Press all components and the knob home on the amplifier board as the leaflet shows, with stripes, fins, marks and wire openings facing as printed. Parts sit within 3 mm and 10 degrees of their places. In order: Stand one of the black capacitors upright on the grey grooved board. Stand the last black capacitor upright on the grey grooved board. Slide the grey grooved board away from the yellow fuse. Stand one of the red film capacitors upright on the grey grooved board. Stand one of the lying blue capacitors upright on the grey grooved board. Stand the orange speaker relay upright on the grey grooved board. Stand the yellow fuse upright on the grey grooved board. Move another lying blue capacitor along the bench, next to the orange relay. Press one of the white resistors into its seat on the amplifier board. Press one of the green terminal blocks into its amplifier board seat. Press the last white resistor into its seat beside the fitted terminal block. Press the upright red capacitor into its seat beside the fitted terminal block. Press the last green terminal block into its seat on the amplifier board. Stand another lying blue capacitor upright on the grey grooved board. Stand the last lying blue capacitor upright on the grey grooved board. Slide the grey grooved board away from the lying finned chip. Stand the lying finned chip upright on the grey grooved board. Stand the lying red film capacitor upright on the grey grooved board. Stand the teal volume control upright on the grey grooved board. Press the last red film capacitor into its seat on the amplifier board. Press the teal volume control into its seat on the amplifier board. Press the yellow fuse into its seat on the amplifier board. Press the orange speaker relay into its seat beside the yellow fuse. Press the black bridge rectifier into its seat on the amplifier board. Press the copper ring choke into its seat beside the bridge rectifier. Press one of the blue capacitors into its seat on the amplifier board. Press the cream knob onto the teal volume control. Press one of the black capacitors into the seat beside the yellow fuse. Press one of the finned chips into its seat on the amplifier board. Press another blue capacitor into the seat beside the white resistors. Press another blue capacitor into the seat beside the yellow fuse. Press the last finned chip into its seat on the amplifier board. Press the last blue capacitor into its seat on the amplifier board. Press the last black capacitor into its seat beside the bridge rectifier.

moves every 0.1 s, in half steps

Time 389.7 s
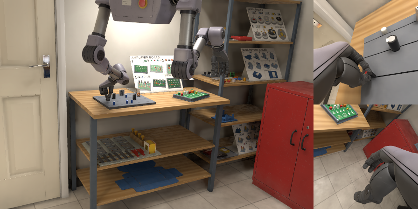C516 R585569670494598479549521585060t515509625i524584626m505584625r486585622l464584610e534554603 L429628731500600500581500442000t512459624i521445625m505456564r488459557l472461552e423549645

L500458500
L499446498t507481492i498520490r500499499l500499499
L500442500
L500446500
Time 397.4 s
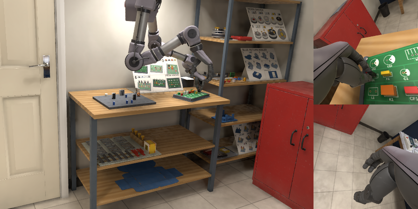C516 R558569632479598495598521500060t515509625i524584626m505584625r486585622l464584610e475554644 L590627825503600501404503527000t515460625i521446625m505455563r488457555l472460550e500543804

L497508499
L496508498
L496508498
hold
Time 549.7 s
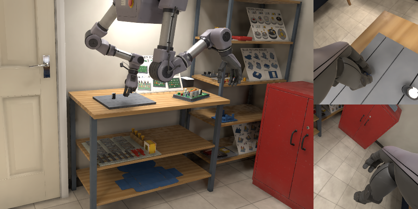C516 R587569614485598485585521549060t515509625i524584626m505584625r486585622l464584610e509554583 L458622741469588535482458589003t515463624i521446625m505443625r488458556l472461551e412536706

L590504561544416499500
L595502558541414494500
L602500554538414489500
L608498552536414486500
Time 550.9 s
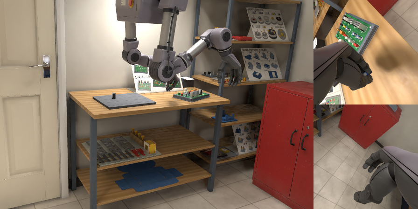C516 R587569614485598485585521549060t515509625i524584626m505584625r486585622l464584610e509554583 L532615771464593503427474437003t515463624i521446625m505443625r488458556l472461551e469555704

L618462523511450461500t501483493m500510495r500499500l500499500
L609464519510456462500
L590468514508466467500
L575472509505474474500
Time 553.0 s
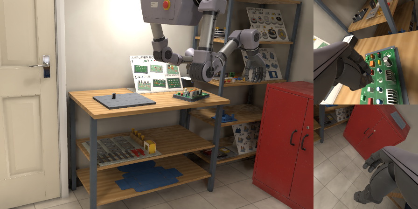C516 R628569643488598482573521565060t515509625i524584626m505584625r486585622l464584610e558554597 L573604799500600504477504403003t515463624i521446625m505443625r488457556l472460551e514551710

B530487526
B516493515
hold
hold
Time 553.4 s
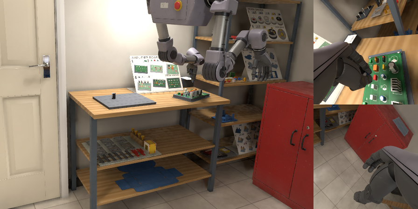C516 R637569652489598481569521569060t515509625i524584626m505584625r486585622l464584610e569554602 L574604804500600504482504402003t515463624i521446625m505443625r488457556l472460551e520551713

hold
hold
hold
hold
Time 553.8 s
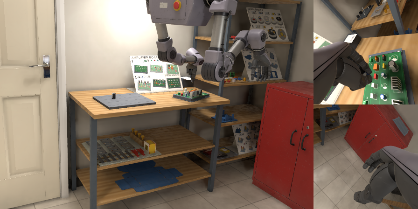C516 R636569651489598481569521569060t515509625i524584626m505584625r486585622l464584610e569554601 L573604804500600504482504402003t515463624i521446625m505443625r488457556l472460551e519551713

L500516500
L500532500
L499548498
L499550498
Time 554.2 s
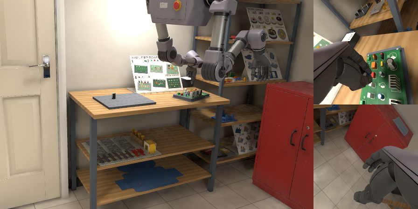C516 R636569651489598481569521569060t515509625i524584626m505584625r486585622l464584610e569554601 L573608804500600504482504402003t515463624i521446625m505443625r488457556l472460551e520551713

L499544498
L499530498
L500516500
hold
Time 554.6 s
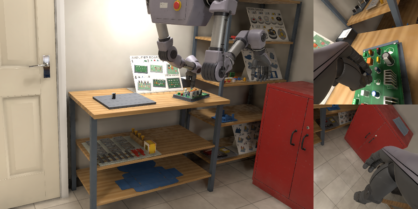C516 R636569651489598481569521569060t515509625i524584626m505584625r486585622l464584610e569554601 L573617803499600504482504402003t515463624i521446625m505443625r488457556l472460551e520550714

hold
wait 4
L497500499
Lt502484494m500511494
hold
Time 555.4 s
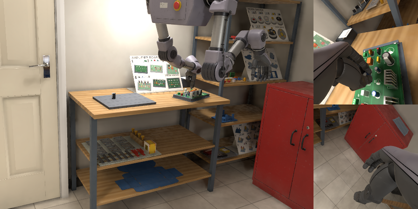C516 R636569652489598481569521569060t515509625i524584626m505584625r486585622l464584610e569554601 L572617803500600504482504402003t515463624i521446625m505443625r488457556l472460551e520550714

hold
L503510501501500497500
L503520501
L500530500
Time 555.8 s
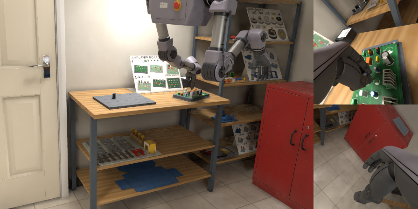C516 R636569652489598481569521569060t515509625i524584626m505584625r486585622l464584610e569554601 L573618803501600504482504402003t516463624i521446625m505444625r488457556l472460551e520550715

L500532500502500499500
L500530500
L499526498
L500518500
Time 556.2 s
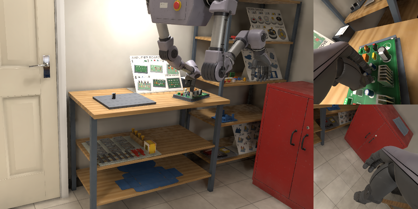C516 R636569651489598481569521569060t515509625i524584626m505584625r486585622l464584610e569554601 L573624803501600505482505402003t516463624i521446625m505444625r488457556l472460551e521549717

L500512500
L501506502
L500504500
L500504500
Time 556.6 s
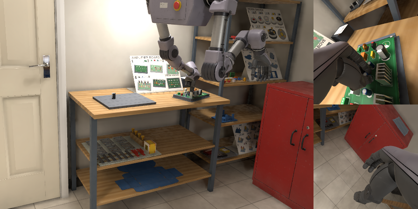C516 R636569652489598481569521569060t515509625i524584626m505584625r486585622l464584610e569554601 L573627804501600505482505402003t516463624i521447625m505444625r488457556l472460551e522549717

L499504498
L499506498t500484494i500506498m500510495
L498510497
L497510495
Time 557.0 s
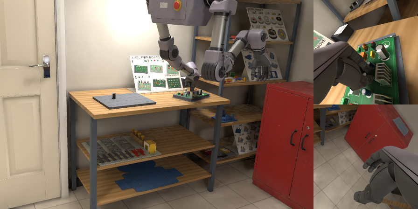C516 R636569652489598481569521569060t515509625i524584626m505584625r486585622l464584610e569554601 L573627804501600505482506402002t516463624i521448625m505444624r488457556l472460551e522549718

L497510495
hold
hold
hold
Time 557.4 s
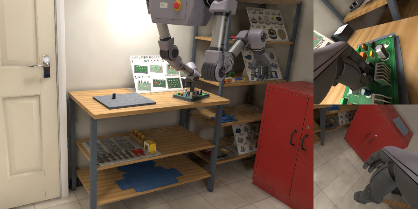C516 R636569652489598481569521569060t515509625i524584626m505584625r486585622l464584610e569554601 L573627804501600506482506402002t516463624i521448625m505444624r488457556l472460551e522549718

L494512494t501479492i499507497m500512494
L494516494t501478491i499508497m500513494
L493518492
L492520491
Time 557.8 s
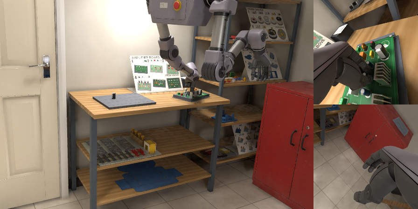C516 R636569652489598482569521569060t515509625i524584626m505584625r486585622l464584610e569554601 L573628804501600506482506402001t516462624i521449625m505443624r488457556l472460551e522549718

L492520491
L492520491
L492516491
hold
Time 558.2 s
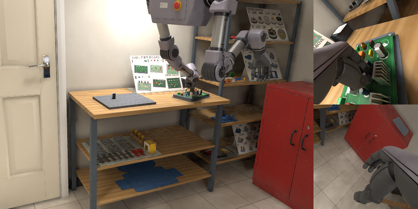C516 R636569652489598482569521569060t515509625i524584626m505584625r486585622l464584610e569554601 L573629803502600506482506402001t516462623i521449625m505443625r488457556l472460551e522549718

hold
L492514491
L494506494
L496500498t500484494i500506497m500511495
L497498499t500495498i500502499m500504498
Lt500501500i500500499m500501500
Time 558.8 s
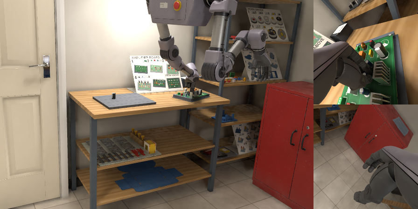C516 R636569652489598481569521569060t515509625i524584626m505584625r486585622l464584610e569554601 L573629803501600505482506402002t516462624i521448625m505442625r488457556l472460551e523549718

Li500499500m500500499
Lt500501500
Lm500500499
Lt500503500i500498500m500498500
Lt500504500i500496500m500497500
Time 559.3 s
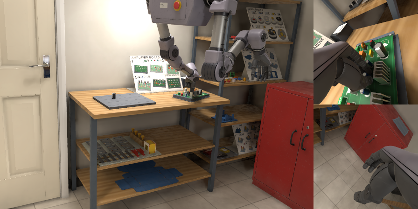C516 R636569652489598481569521569060t515509625i524584626m505584625r486585622l464584610e569554601 L573629803501600505482505402008t516465624i521445625m505439625r488457556l472460551e522549718

Lt500503500m500497500
Lt500500499i500497500m500499500
Lt500499500m500501500
Li500501500
Li500498500r500502504l500501503
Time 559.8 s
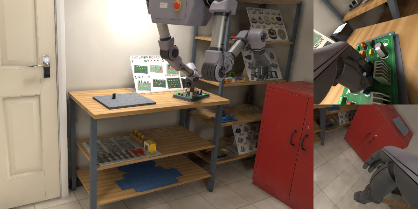C516 R636569652489598481569521569060t515509625i524584626m505584625r486585622l464584610e569554601 L573629803501600505482505402012t516467624i521442625m505438625r488457556l472460551e522549718

Lt499501500i500496500r500503506l501502505
Lr500502506l501502505
Lt499503500i500496500m500498500r500501505l500501504
L500492500t500506500i501493500m500494500r500500504l500501503
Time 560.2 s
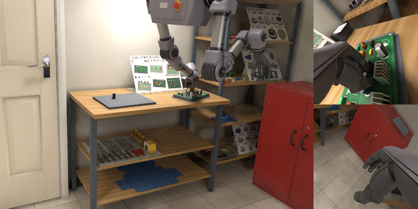C516 R636569651489598481569521569060t515509625i524584626m505584625r486585622l464584610e569554601 L573629803501600505482505402014t515468624i522439625m505438625r489460563l473462557e522549718

L500484500t500509500i501489500m500491500
L500472500i501488500l500500502
L501462502t500504501i501491501r500500501
L501454502i500496501
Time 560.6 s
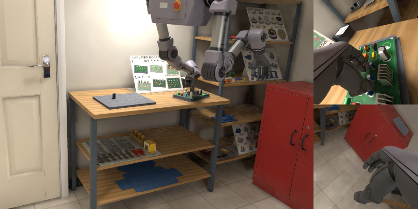C516 R636569651489598481569521569060t515509625i524584626m505584625r486585622l464584610e569554601 L573623803501600505482505402034t515476624i523426625m505430625r489460566l473462559e521550716

L500454500i500502500
L500446500i500504500
L498442501
L485460498496504505500
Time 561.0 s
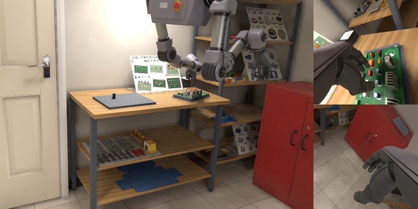C516 R636569652489598481569521569060t515509625i524584626m505584625r486585622l464584610e569554601 L573612803501600505482506402033t515477625i523428625m505429625r489460566l473462560e519551713

L468482493493508509500
L449498493491512512500
L433510489489516516500
L419518485486520520500
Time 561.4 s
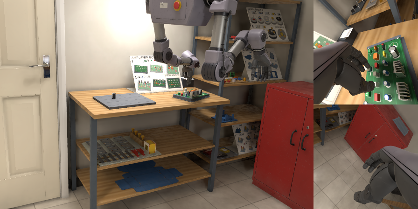C516 R636569652489598481569521569060t515509625i524584626m505584625r486585622l464584610e569554601 L562611801493600499474498404033t515477625i523429626m505429625r489460566l473462560e512553712

L407524481484522521500
L392526476481528523500
L379526472478532522500
L368524469476536522500
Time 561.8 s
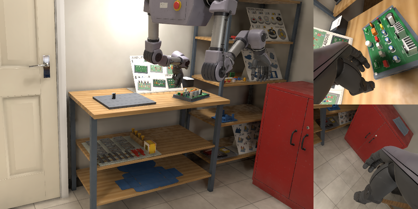C516 R636569652489598482569521569060t515509625i524584626m505584625r486585622l464584610e569554601 L544615796479597491460483410033t515477625i523429626m505429625r489460566l473462560e496554712

L358522466476540522500
L356516462475544520500
L354512459473546516500
L354506459473548514500
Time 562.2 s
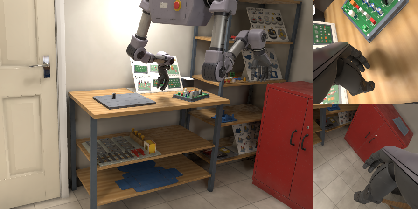C516 R636569651489598482569521569060t515509625i524584626m505584625r486585622l464584610e569554601 L514619788461591483439461431033t515477625i523429626m505429625r489460566l473462560e469548714

L356500458473550509500
L353494457473554505500
L351490456472558503500
L352484455470562497500
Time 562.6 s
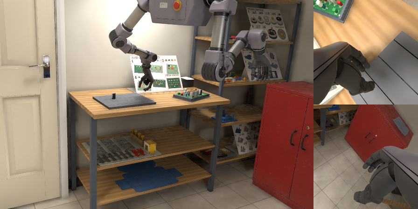C516 R636569652489598482569521569060t515509625i524584626m505584625r486585622l464584610e569554601 L483618778449585484422447466033t515477625i523429626m505429625r489460566l473462560e442530720

L355480451469568491500
L364476455471572482500
L375474458472572477500
L392472464475572470500
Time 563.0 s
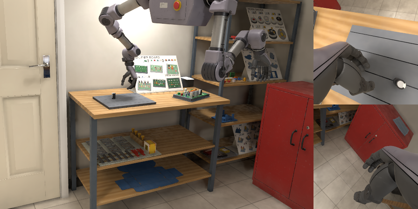C516 R636569652489598482569521569060t515509625i524584626m505584625r486585622l464584610e569554601 L451614766452587494415455527033t515477625i523429626m505429625r489460566l473462560e427499734

L414476470480566466500
L441482475483560464500
L458486481486554462500
L475492485490546464500
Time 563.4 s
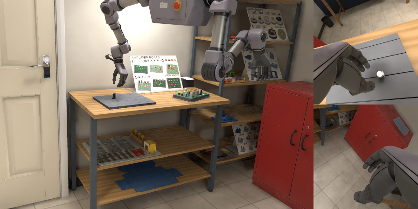C516 R636569651489598481569521569060t515509625i524584626m505584625r486585622l464584610e569554601 L439610760475597501428481567033t515477625i523429626m505429625r489460566l473462560e429488743

L486500488492538467500
L494508490493532472500
L500516493496524477500
L502522496498516485500
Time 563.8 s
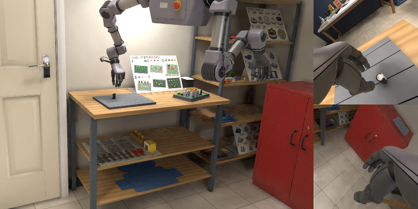C516 R636569651489598481569521569060t515509625i524584626m505584625r486585622l464584610e569554601 L438611758494600500443497582033t515477625i523429626m505429625r489460566l473462560e428495738

L501526497499508491500
L502526499
L500522500
L500512500
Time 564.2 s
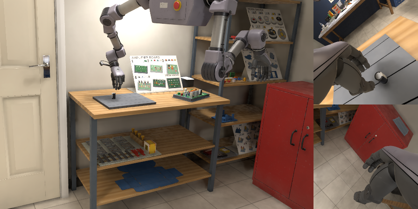C516 R636569651489598481569521569060t515509625i524584626m505584625r486585622l464584610e569554601 L438616758501600500447501585033t515477625i523429626m505429625r489460566l473462560e429504733

hold
hold
L489520497
L480540491
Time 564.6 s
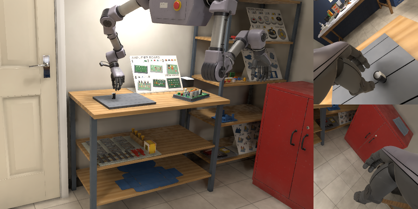C516 R636569652489598481569521569060t515509625i524584626m505584625r486585622l464584610e569554601 L438617758500600500447500585033t515477625i523429626m505429625r489460566l473462560e429506732

L483544487
L489536493
L495526499
L499520498
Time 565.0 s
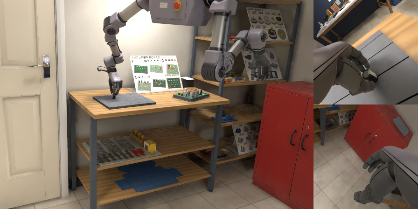C516 R636569652489598481569521569060t515509625i524584626m505584625r486585622l464584610e569554601 L435625756501600500447501585033t515477625i523429626m505429625r489460566l473462560e434516728

L500512500
hold
hold
hold
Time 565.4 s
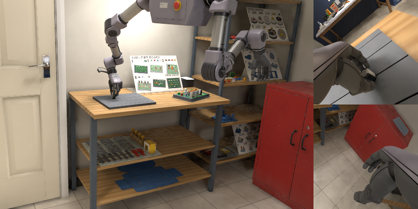C516 R636569652489598481569521569060t515509625i524584626m505584625r486585622l464584610e569554601 L435627756500600500447500585033t515477625i523429626m505429625r489460566l473462560e435518728

hold
Lt500497500i500502500m500501500
Lt500494500i499506500m500504500
Lm500504500
Lt500495500i499506500m500504501
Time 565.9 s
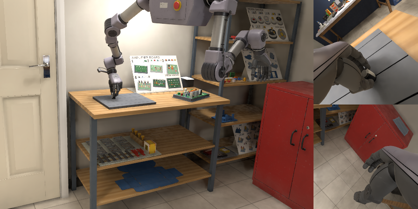C516 R636569652489598481569521569060t515509625i524584626m505584625r486585622l464584610e569554601 L435627756500600500447500585024t515472625i522434626m505433625r489460566l473462560e435518728

Lt500495500i499506500m500504501
Lt500495500i499506500m500505500
Lt500498499i500502499m500502499
Lt501489496i500506497m500505497r500500499l500500499
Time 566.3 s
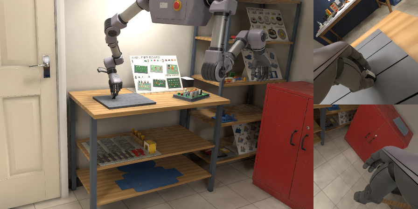C516 R636569651489598481569521569060t515509625i524584626m505584625r486585622l464584610e569554601 L435627756500600500447500585019t515471625i522437626m505435626r489460566l473462560e435518728

L500502500t502479492i499510496m500509496r500500497l500500497
Lt503473490i499513496m500512495
Li499513496r500500497l500500497
Lr500500497l500500498
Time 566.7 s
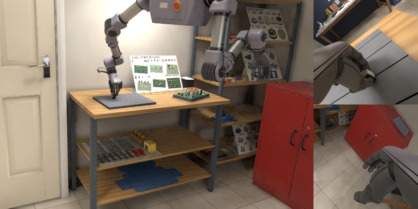C516 R636569652489598481569521569060t515509625i524584626m505584625r486585622l464584610e569554601 L435628756500600500447500585017t514468624i522437625m505436625r489460562l473462556e435518728

Lt503482495i499510497m500509497l500500498
Lt503483495r500500497l500500498
Ll500499498
L500498500t502482494r500499497l500499498
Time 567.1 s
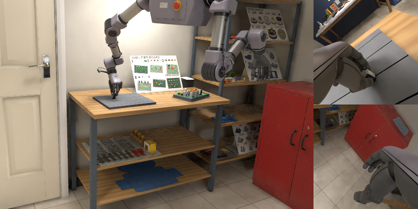C516 R636569652489598481569521569060t515509625i524584626m505584625r486585622l464584610e569554601 L435628756500600500447500585017t515469624i522437625m505436625r489460559l473462554e435518728

L500492500
L500486500r500499498l500499498
L500478500
L498472501
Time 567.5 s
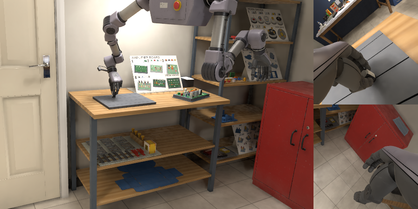C516 R636569651489598481569521569060t515509625i524584626m505584625r486585622l464584610e569554601 L435624756500600500447500585017t515469624i522437625m505436625r488458557l472461551e433515729

L501466502r500499499l500499499
L508464505500498500500
L525470518502488503500
L547480535504478507500
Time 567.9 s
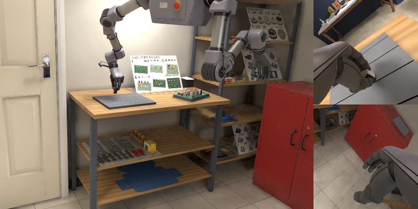C516 R636569652489598481569521569060t515509625i524584626m505584625r486585622l464584610e569554601 L438618759498600501443498582017t515469624i522437625m505436625r488457556l472460551e429505732

L571498553505470509500
L593510566507462508500
L612512578507456508500
L620506584506452506500t503480493i499511497m500510496
